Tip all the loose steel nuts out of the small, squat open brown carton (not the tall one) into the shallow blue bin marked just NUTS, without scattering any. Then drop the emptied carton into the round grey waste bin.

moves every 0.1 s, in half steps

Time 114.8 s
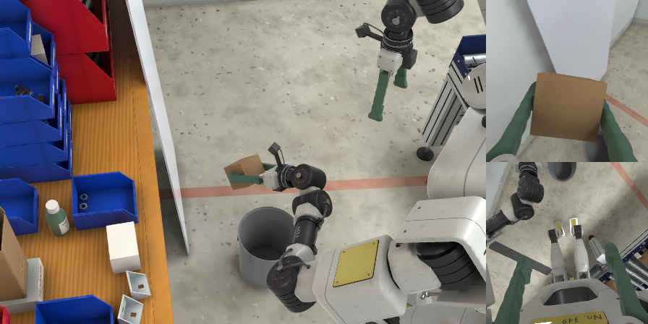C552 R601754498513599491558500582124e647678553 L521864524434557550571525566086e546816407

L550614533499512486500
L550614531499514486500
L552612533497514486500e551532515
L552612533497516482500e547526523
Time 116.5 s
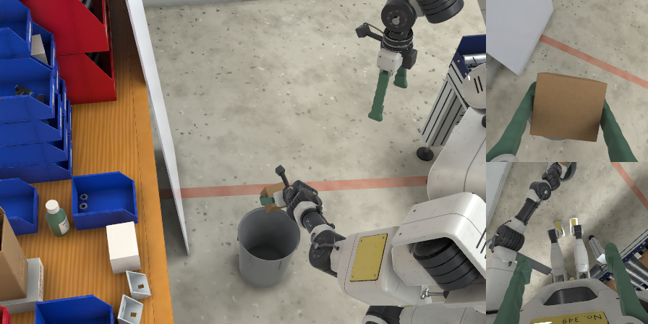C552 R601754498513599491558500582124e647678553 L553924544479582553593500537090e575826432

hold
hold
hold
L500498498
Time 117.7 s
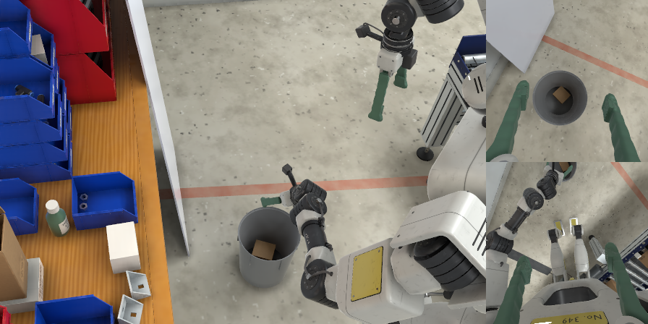C552 R601754498513599491558500582124e647678553 L556910534479582553593500537124e569830415

L500500500
hold
hold
hold
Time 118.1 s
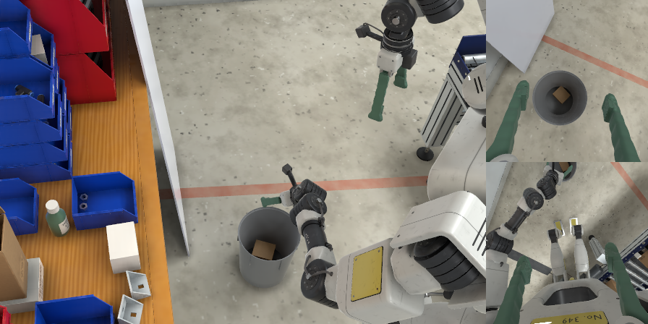C552 R601754498513599491558500582124e647678553 L556910534479582553593500537124e569830415

hold
hold
hold
hold
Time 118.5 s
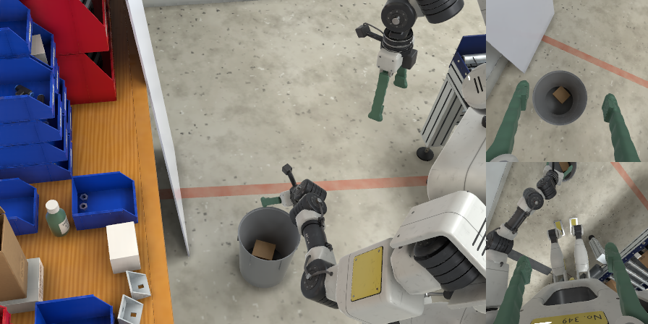C552 R601754498513599491558500582124e647678553 L556910534479582553593500537124e569830415

hold
hold
hold
hold
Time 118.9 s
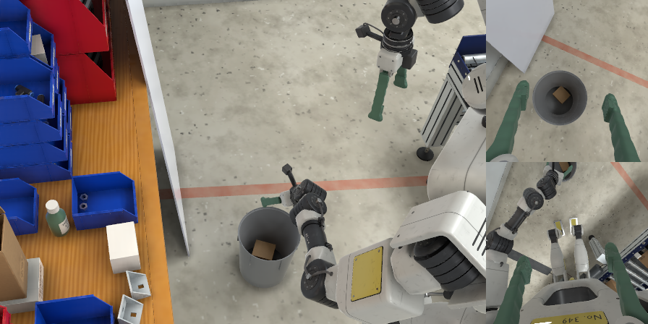C552 R601754498513599491558500582124e647678553 L556910534479582553593500537124e569830415

done
